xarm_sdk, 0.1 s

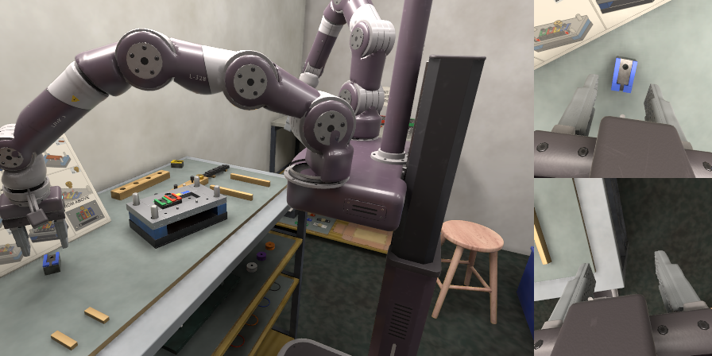R 337 -375 197, 29 1 -96, 0 -100 -1, 70. L 538 465 79, 18 -13 -98, -58 -82 0, 55. Base. Camera -111 785 462, 40 -84 -36, -90 -44 3
right.set_servo_cartesian([337.4, -375.0, 196.6, -179.5, -17.1, -0.1])
right.set_gripper_position(631)
left.set_servo_cartesian([537.8, 464.8, 79.1, 179.9, -12.8, -35.3])
left.set_gripper_position(496)
base.move(0.0, 0.0, 0.0)

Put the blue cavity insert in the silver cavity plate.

right.set_servo_cartesian([337.4, -375.2, 196.4, -179.4, -17.1, -0.1])
left.set_servo_cartesian([538.2, 463.7, 77.1, 180.1, -12.7, -35.4])
